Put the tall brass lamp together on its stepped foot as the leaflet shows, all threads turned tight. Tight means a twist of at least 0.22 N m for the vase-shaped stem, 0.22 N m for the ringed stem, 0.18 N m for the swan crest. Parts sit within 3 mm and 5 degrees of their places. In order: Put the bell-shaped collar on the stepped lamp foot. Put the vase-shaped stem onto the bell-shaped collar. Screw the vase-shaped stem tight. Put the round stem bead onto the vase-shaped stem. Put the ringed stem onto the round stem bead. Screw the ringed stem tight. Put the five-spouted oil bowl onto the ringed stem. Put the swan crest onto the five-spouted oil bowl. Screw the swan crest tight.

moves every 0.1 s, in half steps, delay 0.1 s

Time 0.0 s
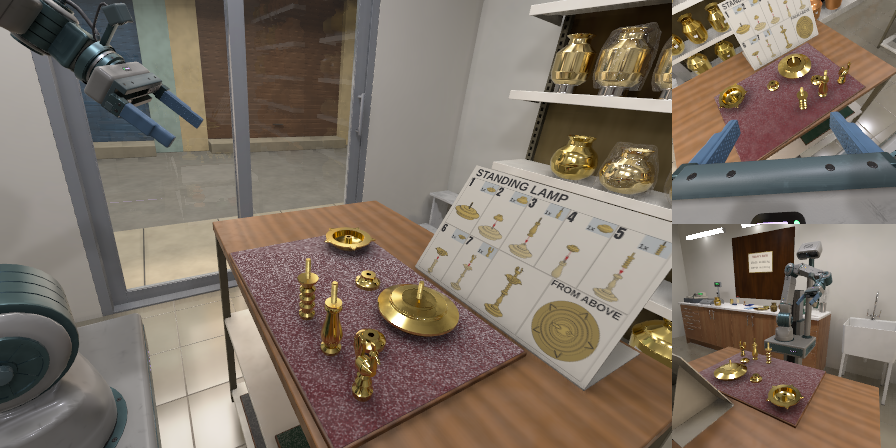C524 R433525391578562507501510401110e392472301

hold
R500496500
R500484500e500484500
R500466500e500466500
R500450500e500454500
R500446500e499454498
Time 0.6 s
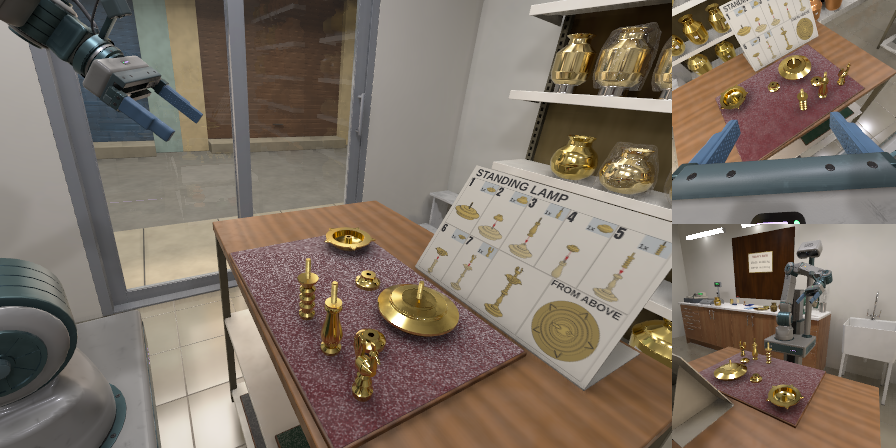C524 R433522391578562507501510401110e392469301

R500446500e499456498
R500452500e499456498
R502456499e500456500
R502458499e500456500
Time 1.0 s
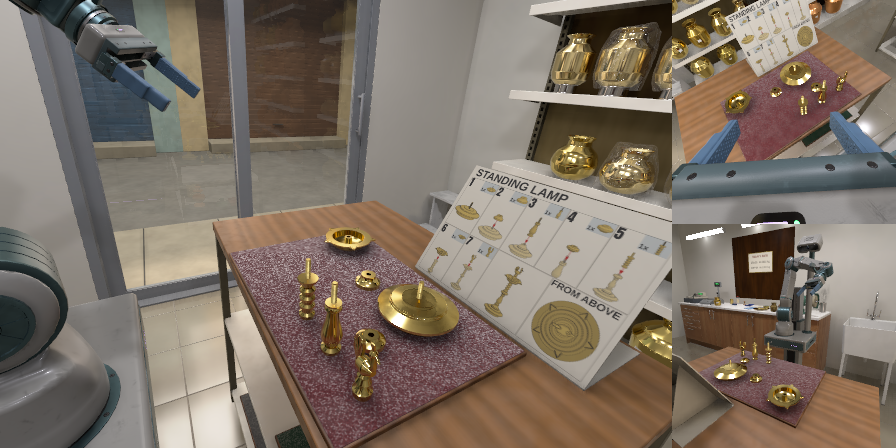C524 R433511391578562507501510401110e392460300

R499458498e500456500
R499458498e500456500
R500466500e501454502
R500480500e501466504
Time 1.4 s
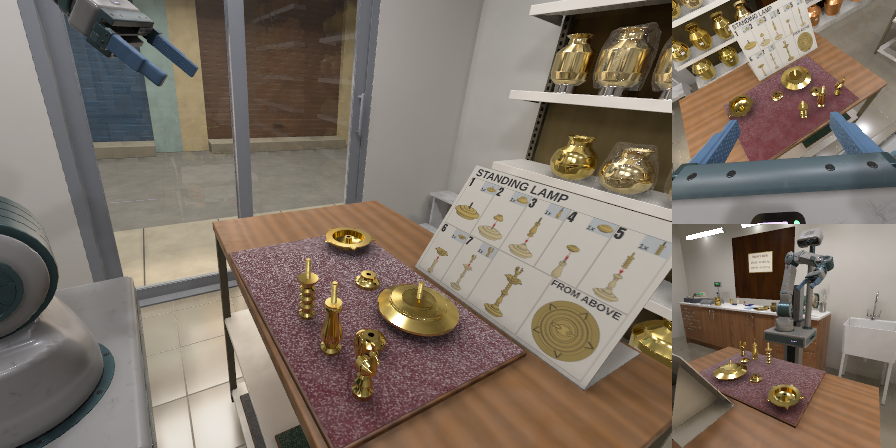C524 R433503391578562507501510401110e392451300

hold
R500500500
hold
hold
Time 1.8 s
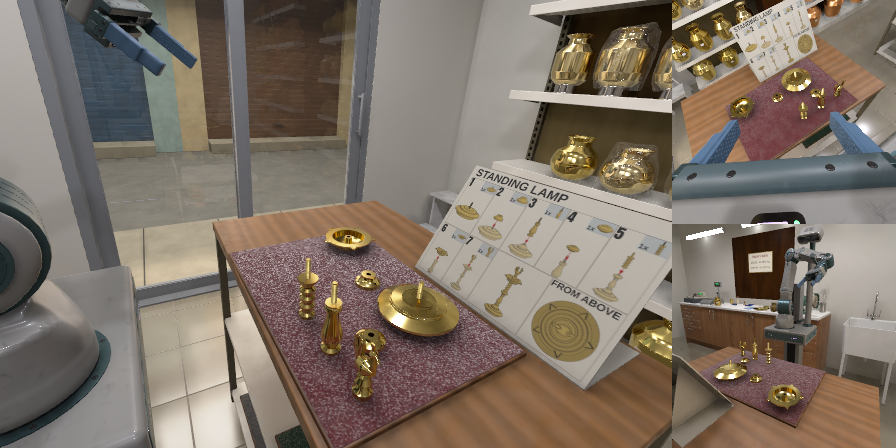C524 R433501391578562507501510401110e392447301

R520518503502502506468
R540540507504506515500
R562566513507510525500
R575582516511514532500
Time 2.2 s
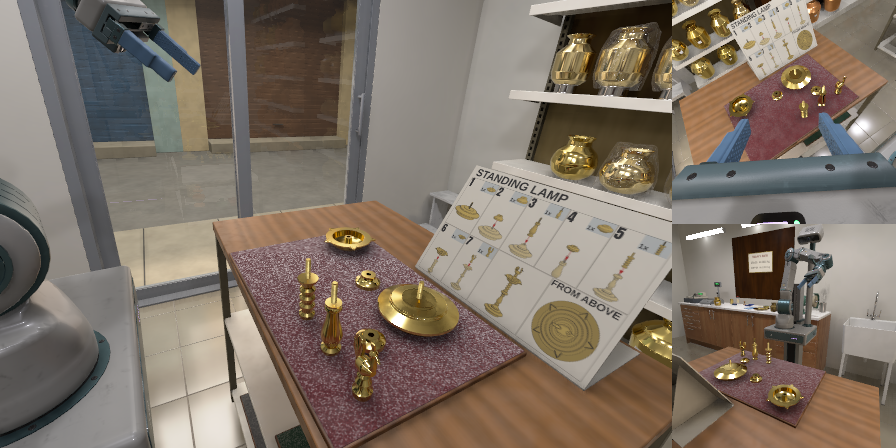C524 R437504392576565507499511401078e394447302

R584592517515518537500
R587596518519522542500
R587596518521528544500
R587596518524532545500
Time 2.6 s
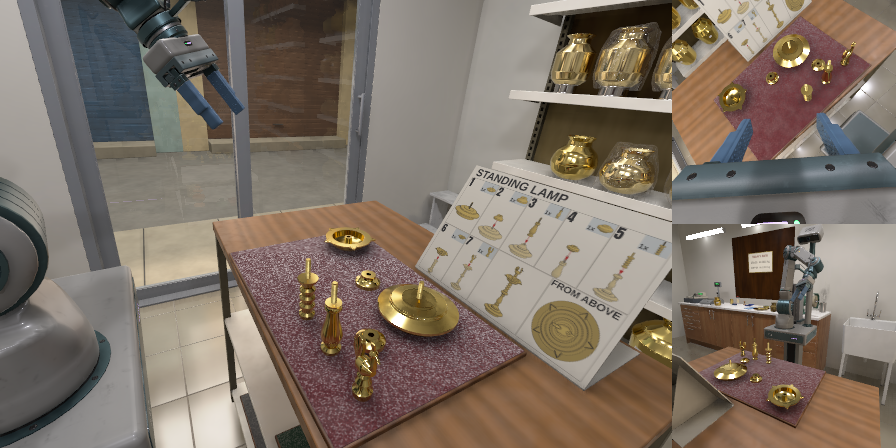C524 R453522395558581505483518403078e404444311

R587596520524536545500
R588594522526540545500
R588594522527544542500
R588594522526548540500
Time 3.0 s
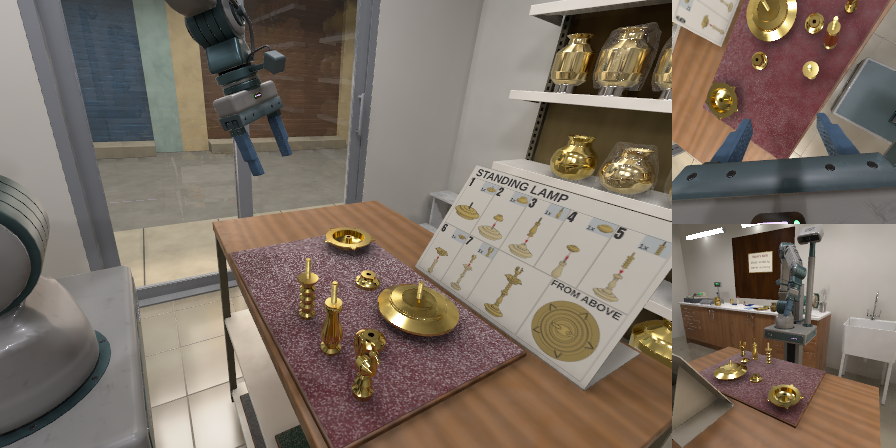C524 R470541400532595508454523414078e422444323

R590592522526550538500
R590592524523552535500
R590592522522554531500
R590592524521554529500
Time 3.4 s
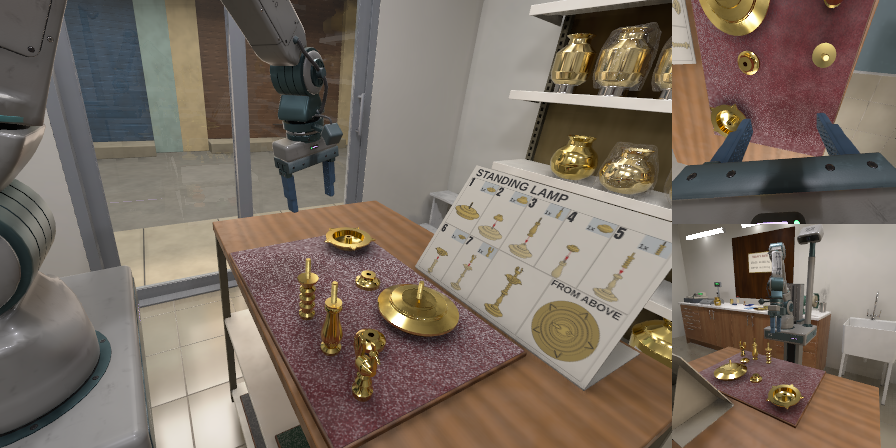C524 R488560404510598517423518439078e446451333

R592592523520552525500
R590592524517550522500
R581586522511544518500
R572578519510536514500
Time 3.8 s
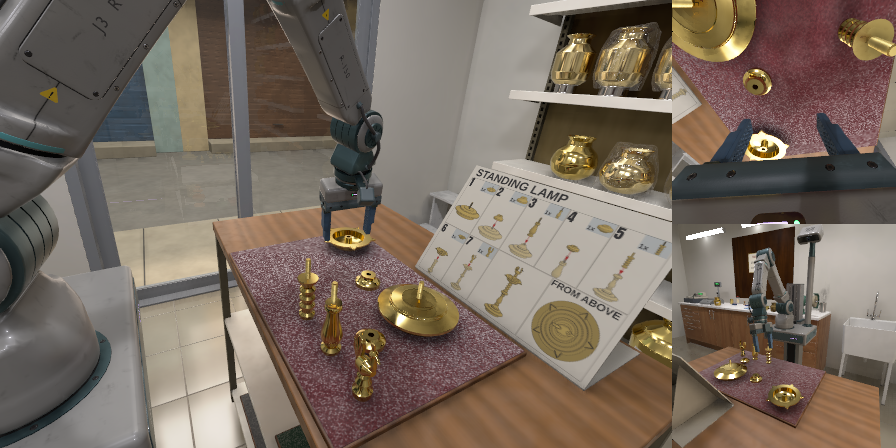C524 R506579409499596528404507473078e469464338

R554562515507526508500
R538546510506518507500
R517522508503510503500
R507508502
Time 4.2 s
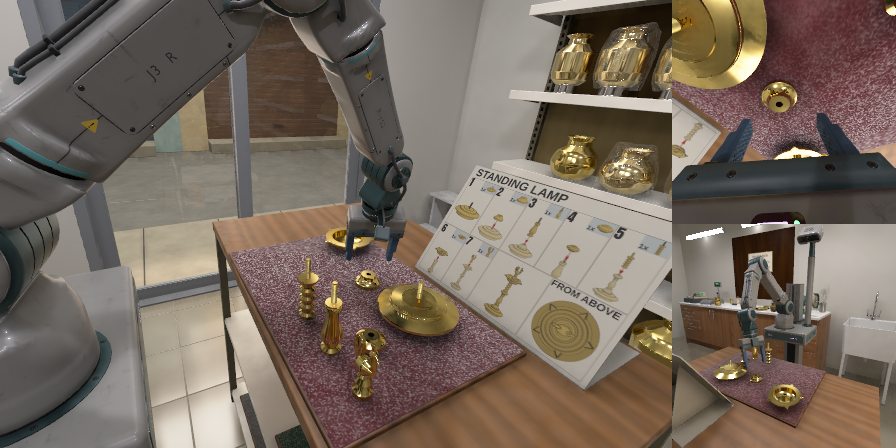C524 R517592412498594533400500493078e481476341

hold
hold
R500518506
R500536513
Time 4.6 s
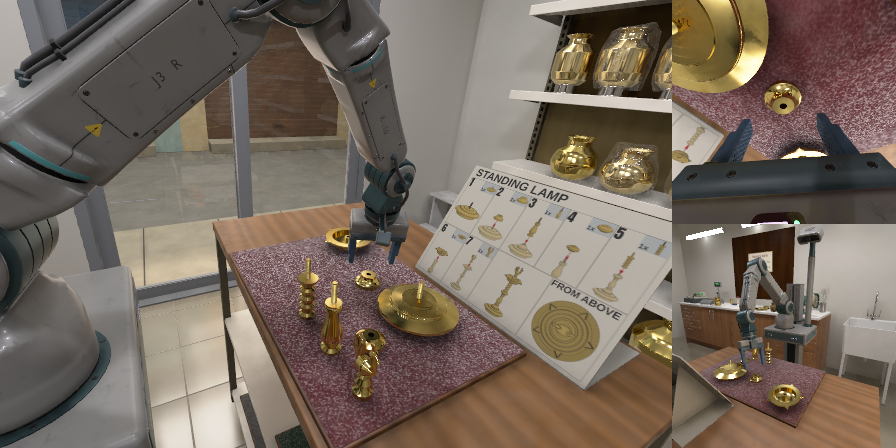C524 R518593412498594533400500495078e482477342

R501556516
R502562514499500498500
R501558510
R500544508
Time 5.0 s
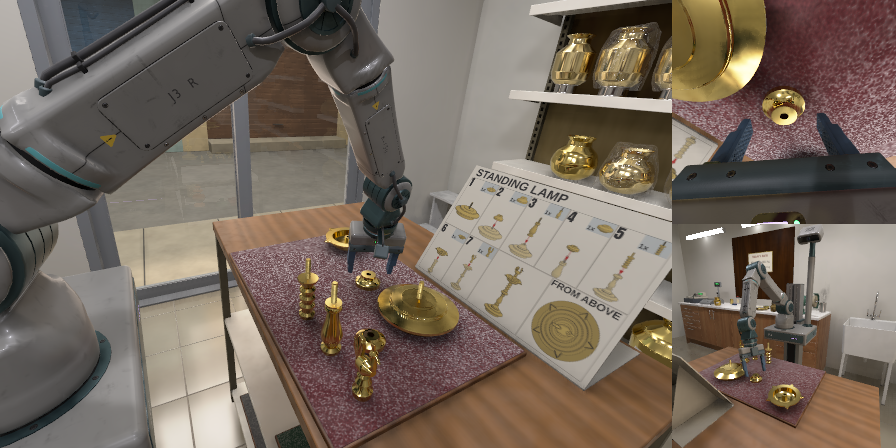C524 R518603415498594533400500495078e485484346

R499524504
hold
hold
R500500500
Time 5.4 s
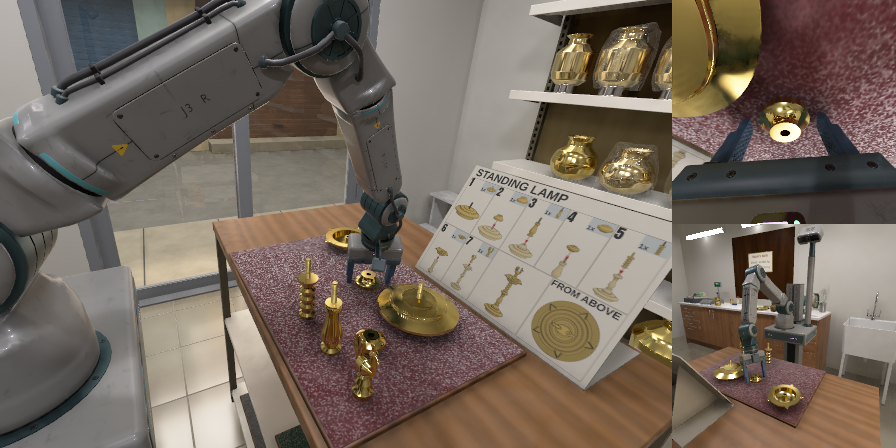C524 R518609416499594533400500495078e487488348

hold
R500500500500500500460
R500498500500500500460
R500498500500500500460
R500500500500500500490
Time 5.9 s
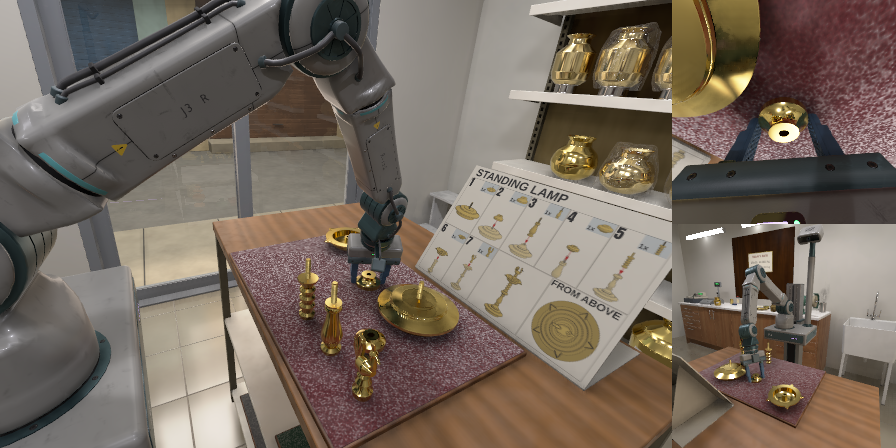C524 R518609416498594533400500495057e487488348

R502486499500504500490
R503462497500514500490
R515432487502534499500
R528406469500558500500
R550400444500582500500
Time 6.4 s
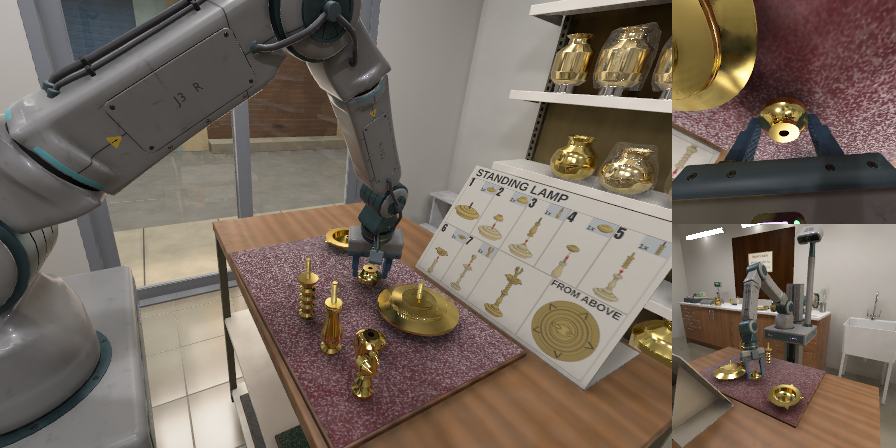C524 R519603416502594533400500505057e483482348

R565404423499600498500
R574426410499602498500
R575448407500590500500
R566476418500568500500
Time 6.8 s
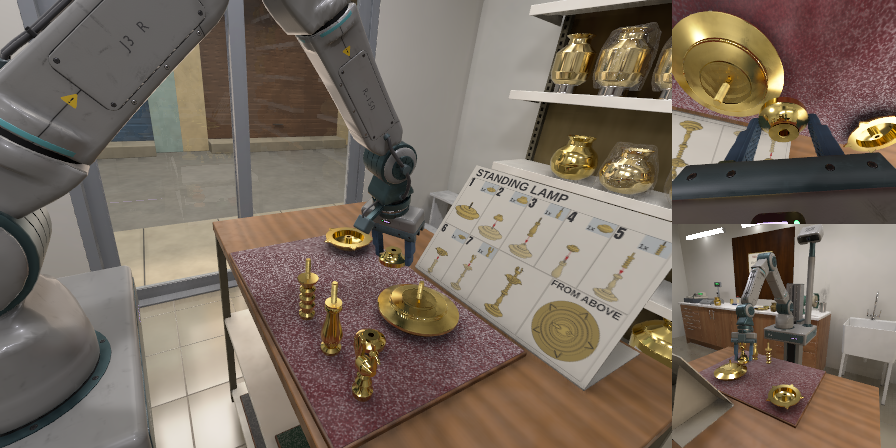C524 R531585402521594526422500563057e468468348

R549496440500542500500
R527510465500520500500
R512516484
R503514495499502498500
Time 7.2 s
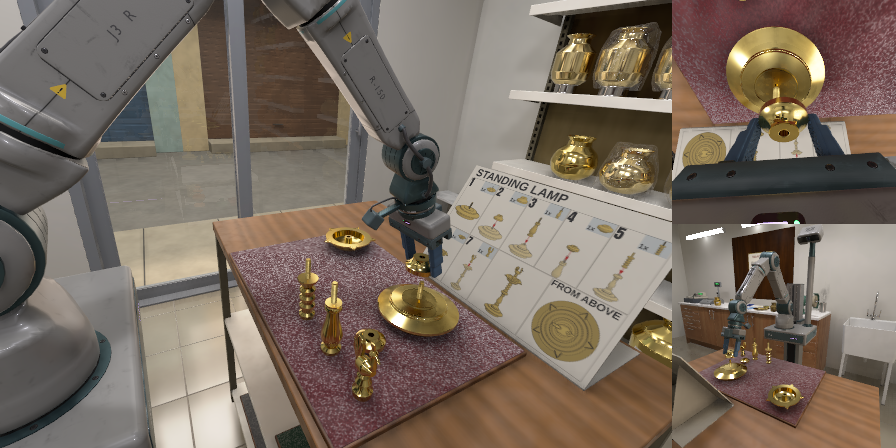C524 R541583390528594518448500585057e467468350

hold
hold
hold
hold
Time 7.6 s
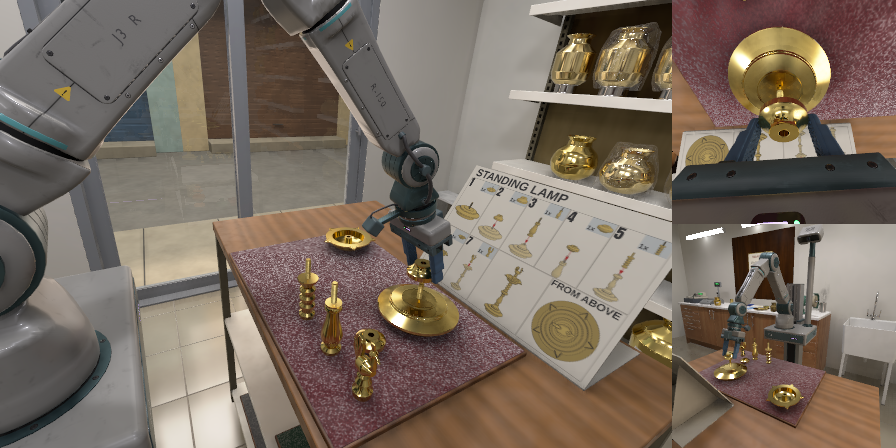C524 R542585389529594517449500586057e467469351

R501500498
R503500497
R503504497
R501506498
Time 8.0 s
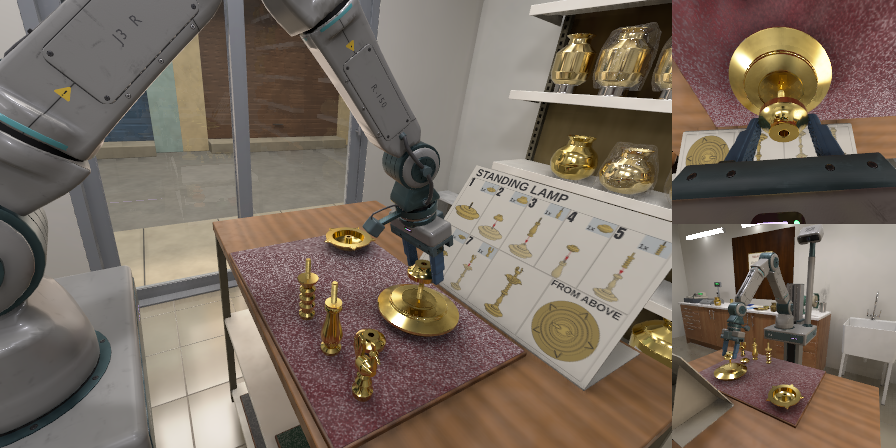C524 R542585389529594517449500586057e468469350

R499510498
R501510498
R499510498
R500508500
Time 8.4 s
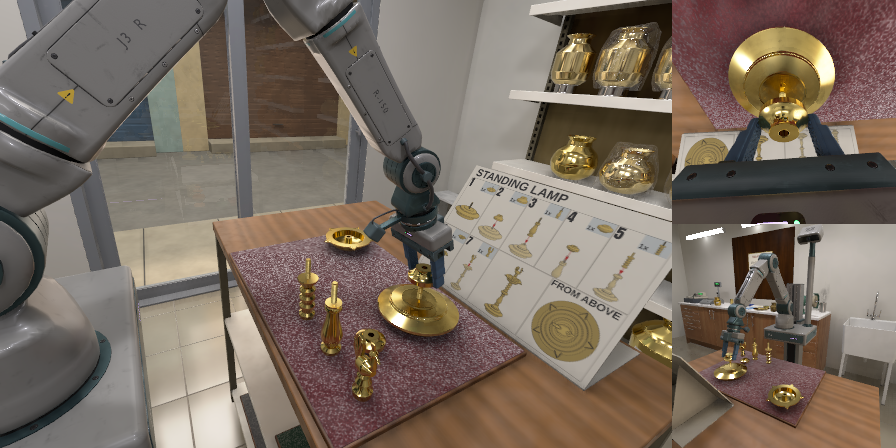C524 R542587388529594517449500586057e469470351

R500510500
R500510500
R499510498
R499508498
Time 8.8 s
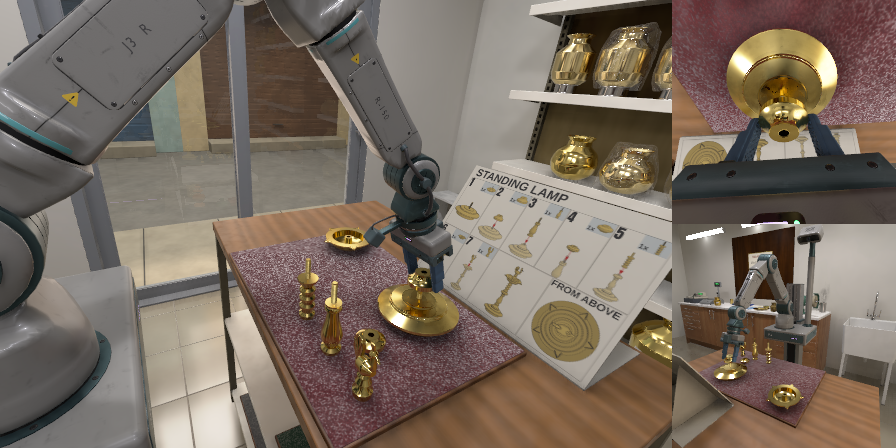C524 R542590388529594517449500586057e470472351

R499508498
R500508500
R500510500
R500510500
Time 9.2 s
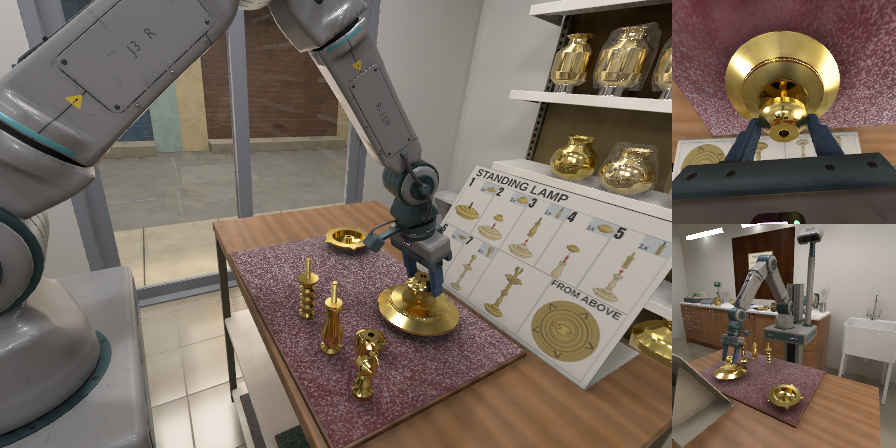C524 R542592388529594517449500586057e471473351

R500510500
R500508500
R500508500
R499510498
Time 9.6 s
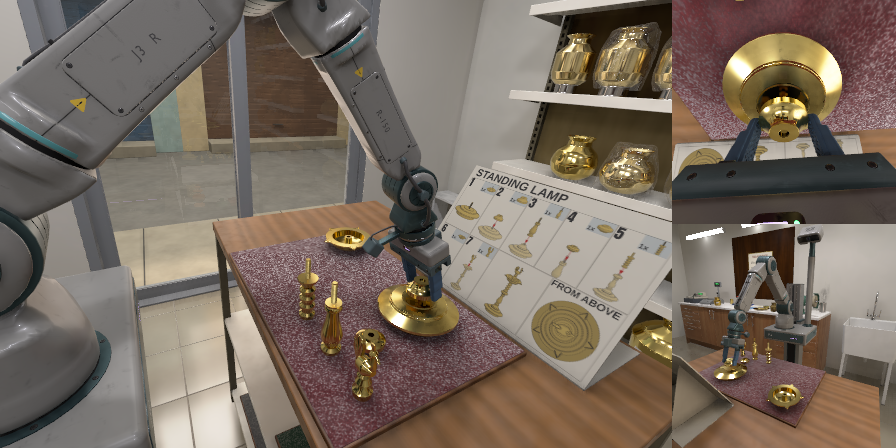C524 R542594388529594517449500586057e473474352

R499510498
R500510500
R500510500
R500508500
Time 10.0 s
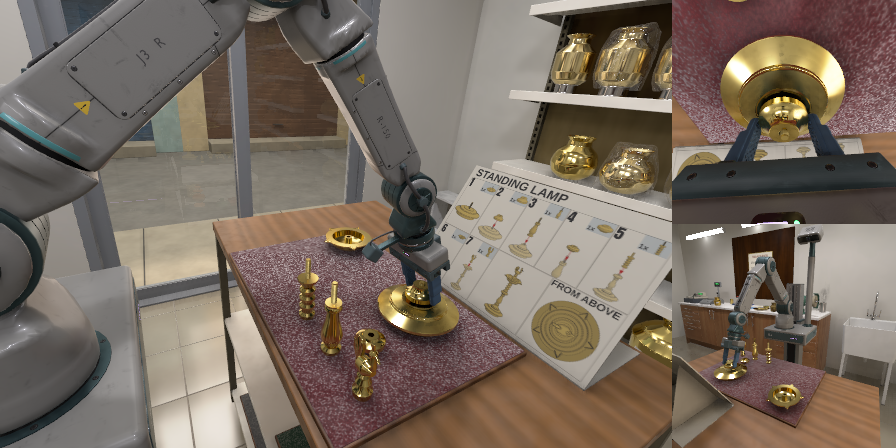C524 R542597388529594517449500586057e474475352

R499504498
hold
hold
R500502500500500500517
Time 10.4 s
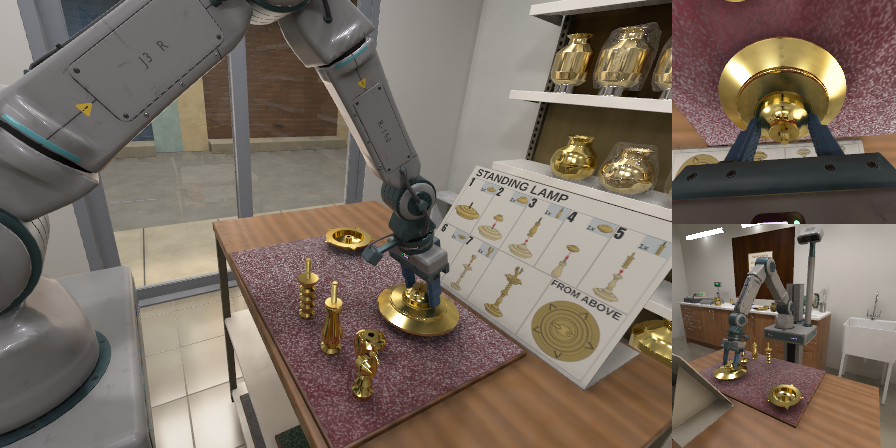C524 R543598388529594518449500586057e475476352

hold
hold
hold
R498494499498498501500
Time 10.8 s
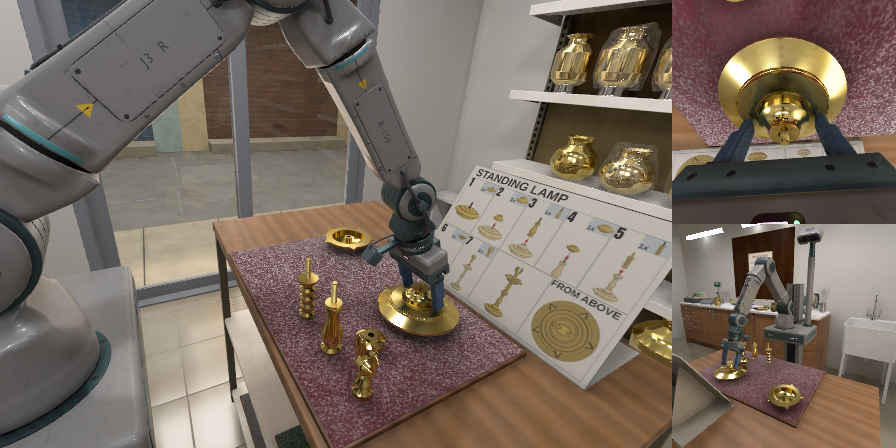C524 R543598388529594518449500586074e475476352

R493472496498492501500
R485444492497480503500
R467418480494456508500
R449404469491430513500
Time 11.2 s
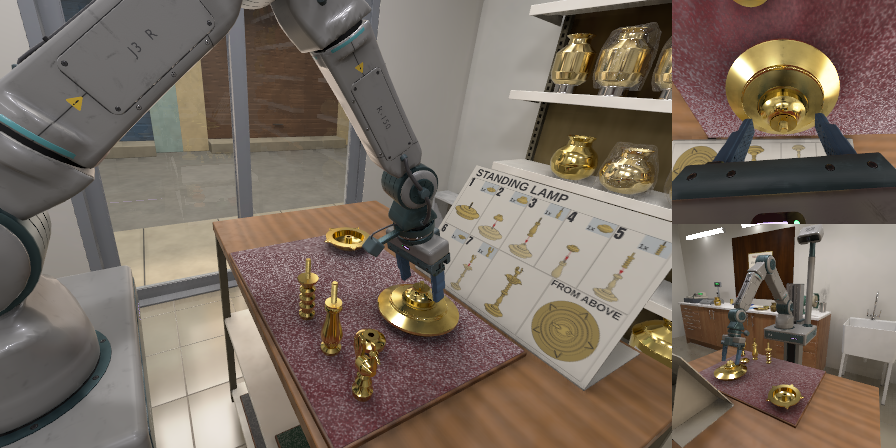C524 R540591387526595518441501581074e473473350

R428404454486408515500
R413412444481396512500
R397430438478390509500
R388450437477392507488
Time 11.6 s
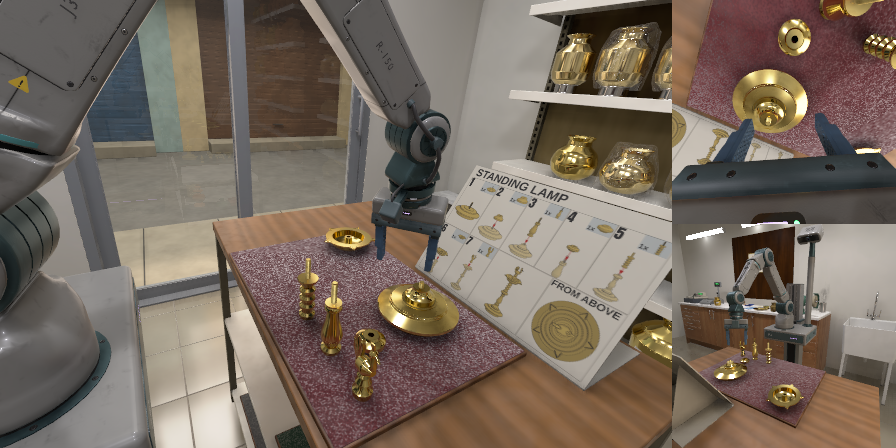C524 R526573378507598518405501530074e466461332

R388478437478400502500
R398502442481412499500
R415526452485428498500
R437544464487446498500
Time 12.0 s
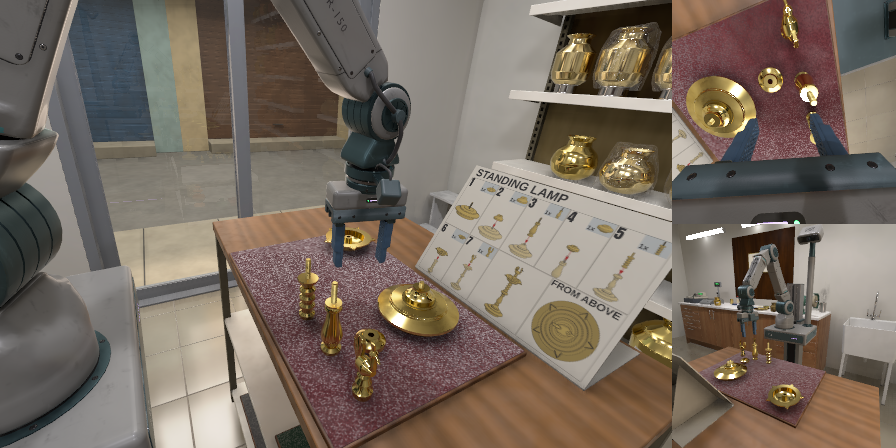C524 R503570364499600504408501460062e452452324

R465562479491466498500
R485574492496482499500
R497582497
R500582500
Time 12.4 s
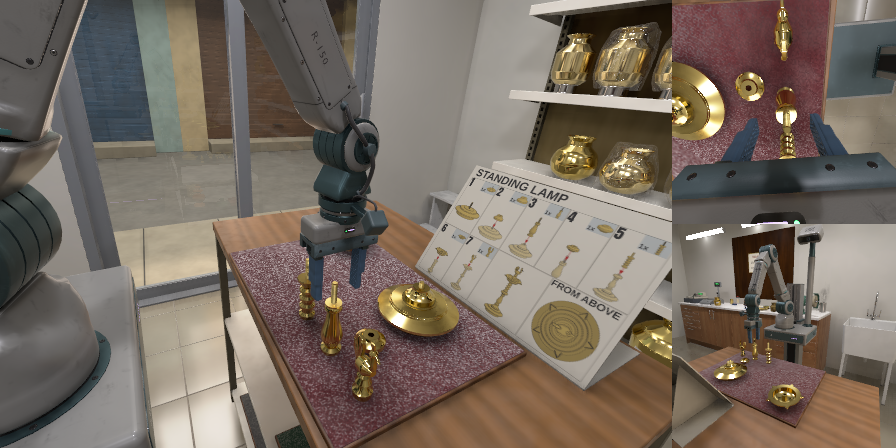C524 R499582362500600500416500445062e456454325

R500568500
R500550500
R499526498
hold
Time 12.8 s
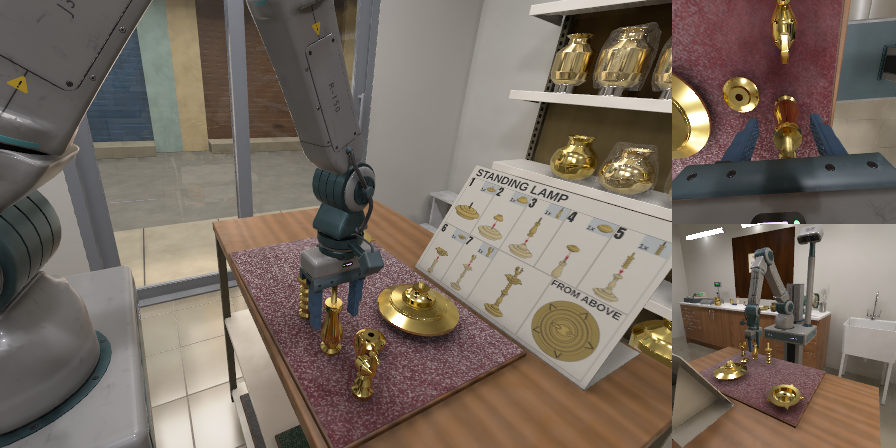C524 R499595362500600500416500446062e466460330

hold
R500500500
hold
R498502501
R494502502500500500460
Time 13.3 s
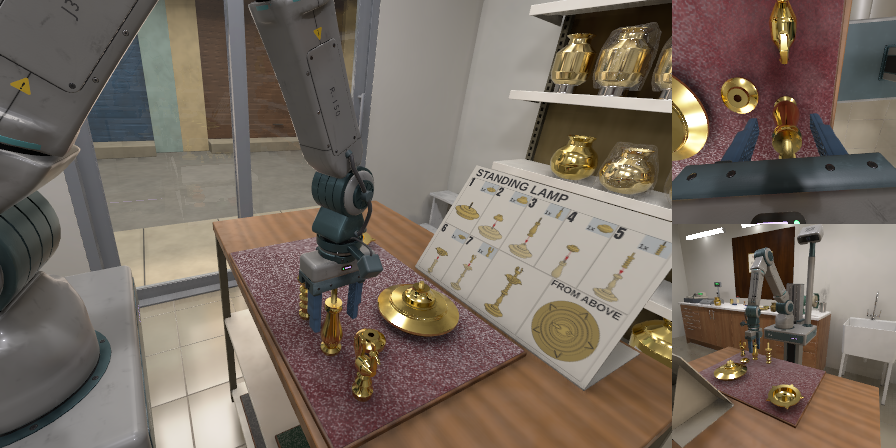C524 R499595362500600500416500446062e466461331

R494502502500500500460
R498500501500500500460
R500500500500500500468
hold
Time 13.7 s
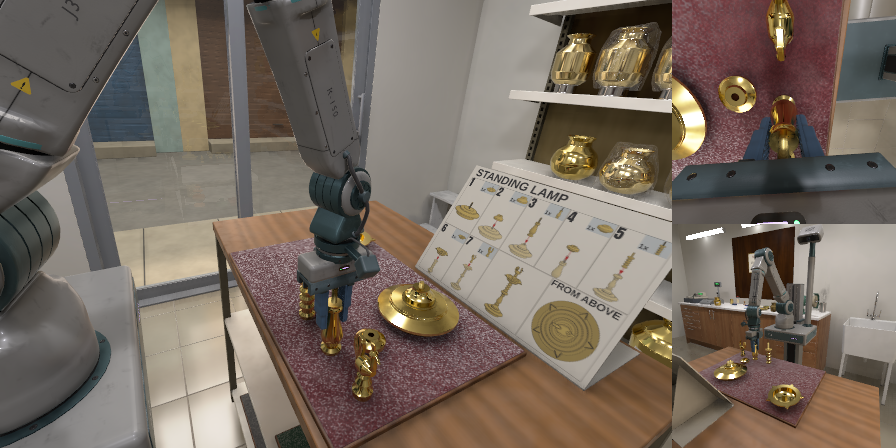C524 R498596362500600500416500446030e466461332

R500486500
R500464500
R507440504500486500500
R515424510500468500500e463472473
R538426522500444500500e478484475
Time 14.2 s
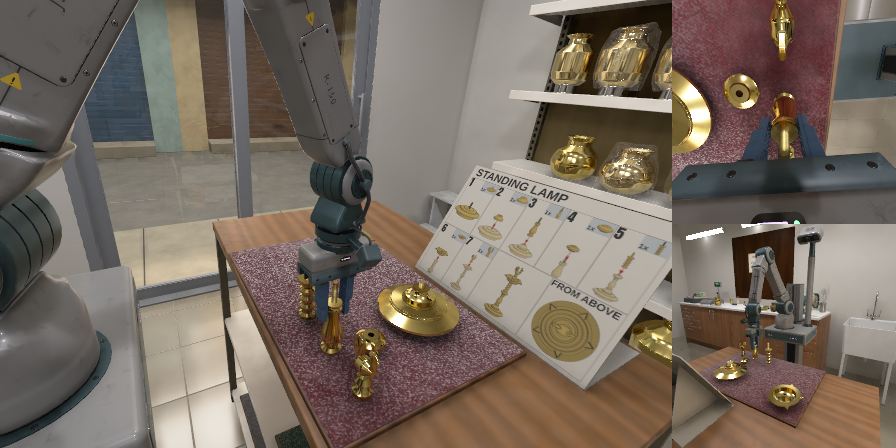C524 R498590362500600500418500443032e463458329

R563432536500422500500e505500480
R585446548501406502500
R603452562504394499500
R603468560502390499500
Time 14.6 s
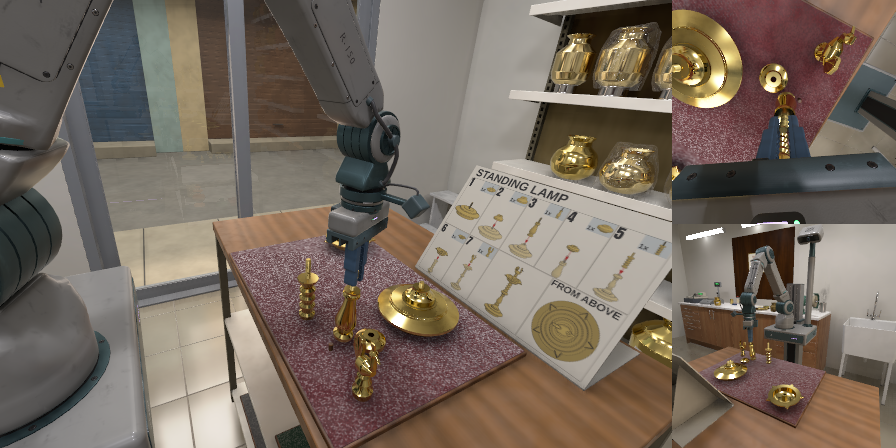C524 R509576369500600500454499411009e463457325

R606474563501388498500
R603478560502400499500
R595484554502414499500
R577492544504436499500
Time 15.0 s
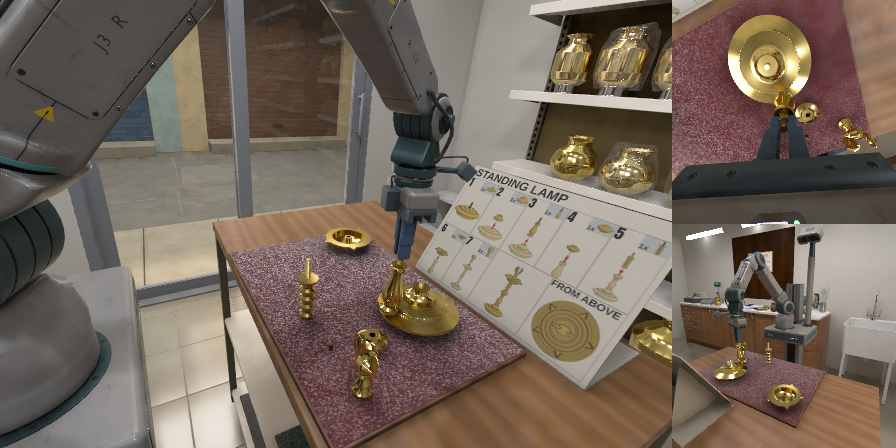C524 R529571381499600498527499404008e478469325

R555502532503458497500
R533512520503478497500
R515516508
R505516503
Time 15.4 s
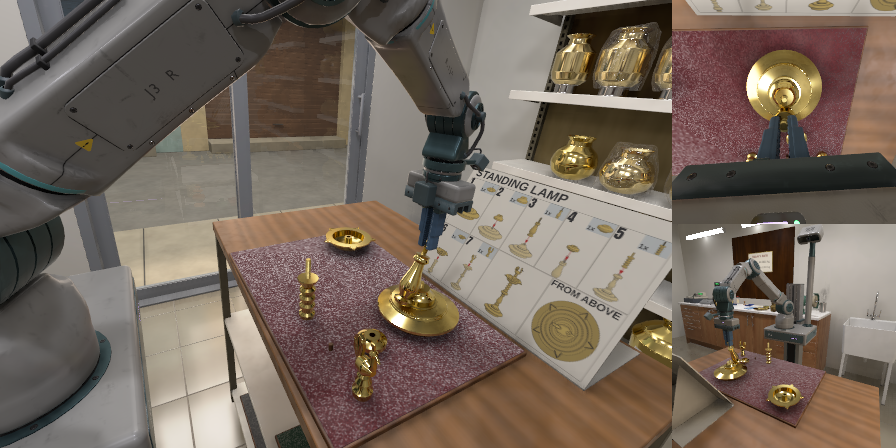C524 R541570387499600499557500418009e487478327

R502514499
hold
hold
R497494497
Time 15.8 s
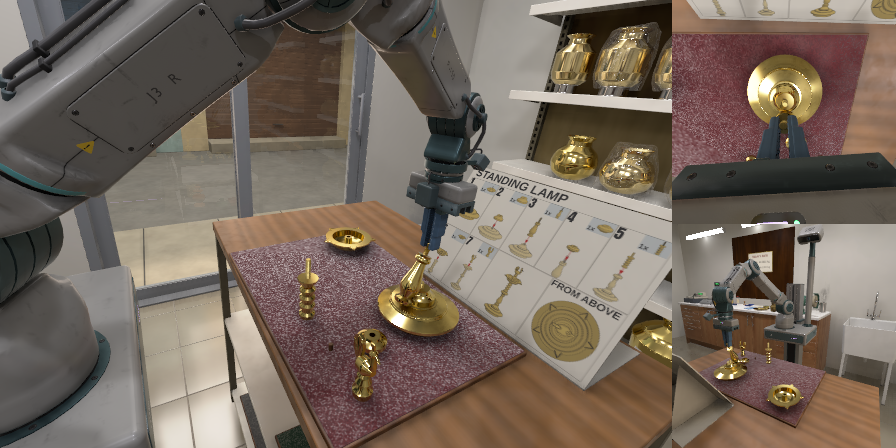C524 R541571388500600500558500418009e488479328

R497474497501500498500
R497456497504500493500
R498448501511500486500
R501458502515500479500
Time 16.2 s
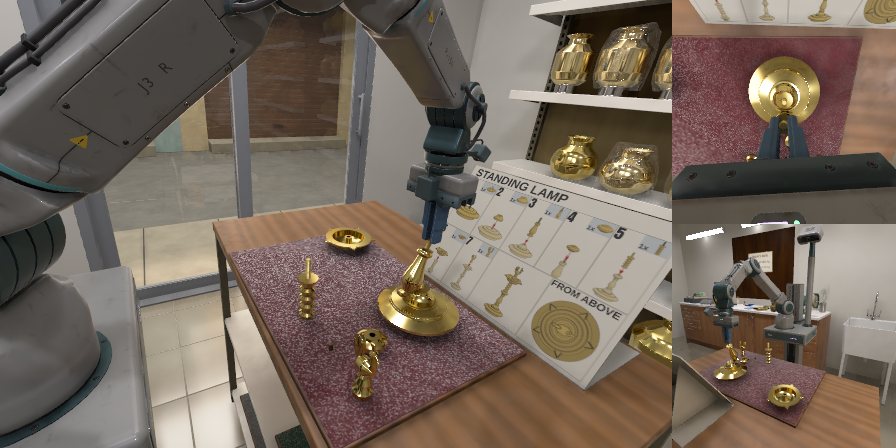C524 R541566388503600502558500418009e485476326

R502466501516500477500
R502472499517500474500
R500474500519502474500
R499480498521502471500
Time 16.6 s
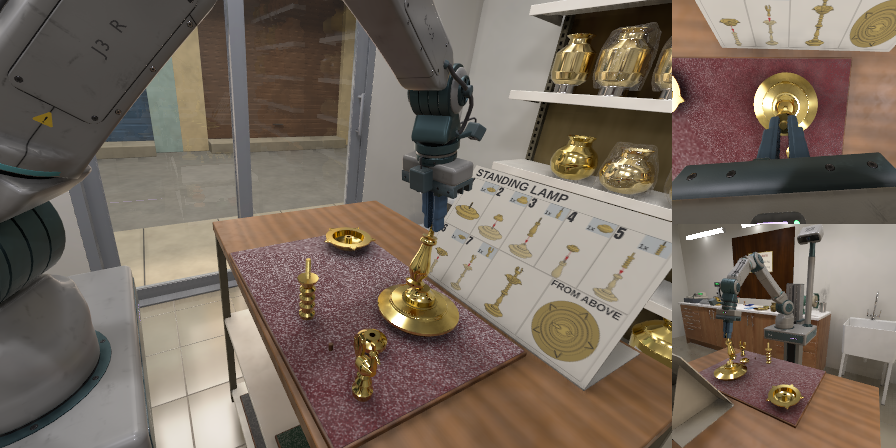C524 R542560388520597514558500418009e478467321

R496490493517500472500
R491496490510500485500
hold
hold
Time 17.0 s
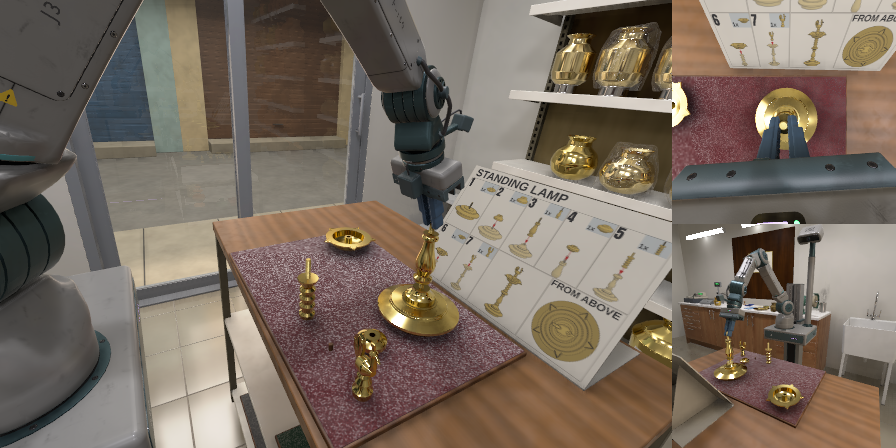C524 R541559387534591524557500418009e469461318

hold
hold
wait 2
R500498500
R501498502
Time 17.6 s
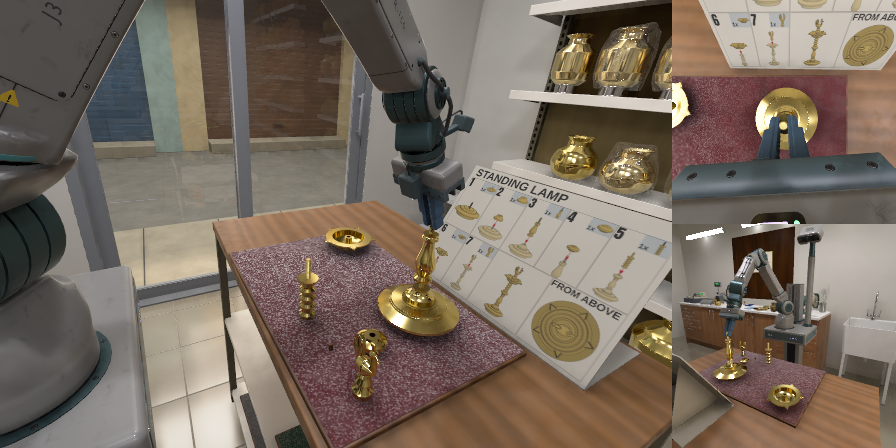C524 R541559387534591524557500418009e469461318

R501502502
R501504502
R498508501
R498508501
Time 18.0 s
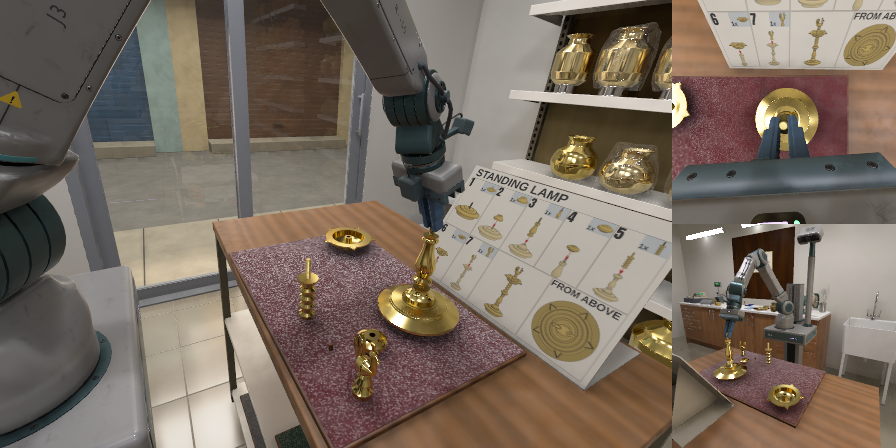C524 R541560387534591524557500418009e470461318

R498506499
hold
hold
hold
R500500500500500500540
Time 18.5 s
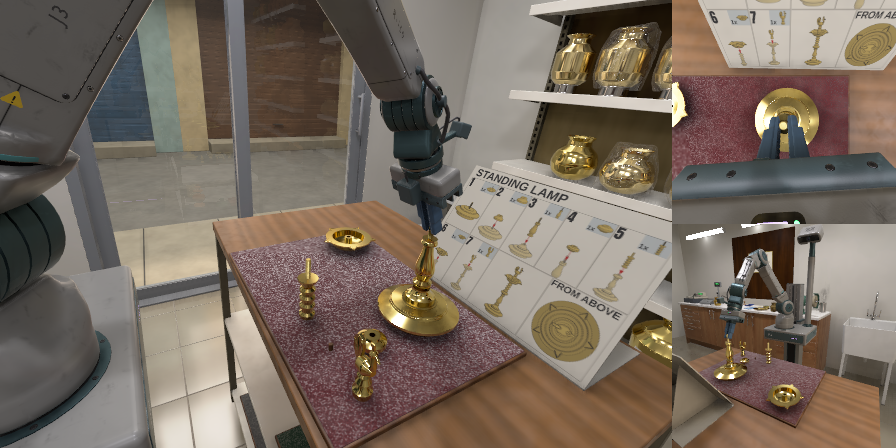C524 R541561387535591524557500418009e470461319

R500500500500500500540
R500502500501500502532
hold
hold
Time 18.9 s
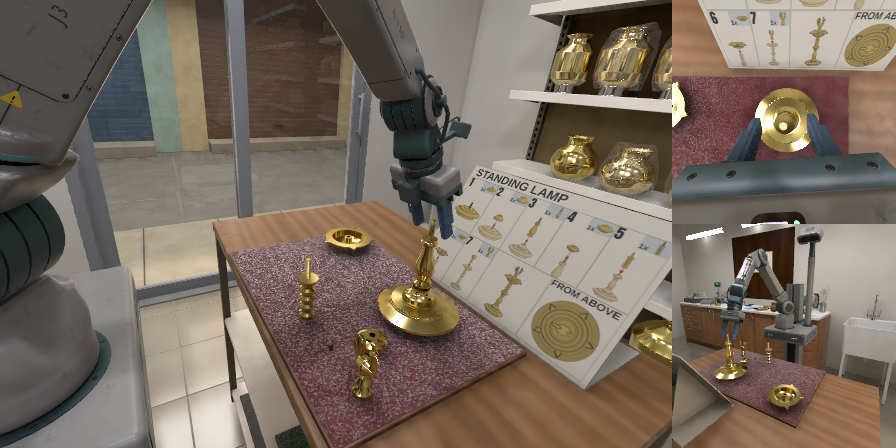C524 R541561388535591524557500418062e470461319

hold
R498504501497500503500
R500518500489500514500
R500530500482500524500
